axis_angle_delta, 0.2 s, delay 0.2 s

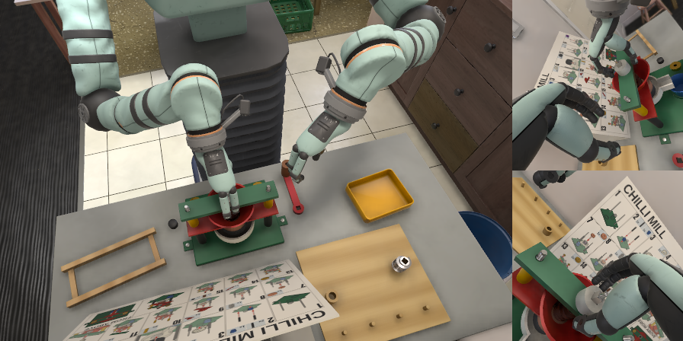R 468 -78 194, 0 0 -100, 100 0 0, 46, tips 12 10 104, 18 69 106, 3 69 105. L 473 69 250, 0 0 -100, -50 86 0, 38, tips 13 -14 105, 18 -65 106, 4 -65 105. Base. Camera 754 -84 734, -51 11 -85, 25 97 -3

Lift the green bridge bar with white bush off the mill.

right position: 0.0 0.0 -1.4; rotation: 0.98 -0.15 0.13 0.1; gripper: 4.6; thumb: 0.0 -0.1 0.0; index: 0.0 0.0 0.0
left position: 0.0 0.0 0.0; gripper: 3.9; thumb: 0.0 0.0 0.0; index: 0.0 0.0 0.0; middle: 0.0 0.0 0.0
base: 0.0 0.0 0.0
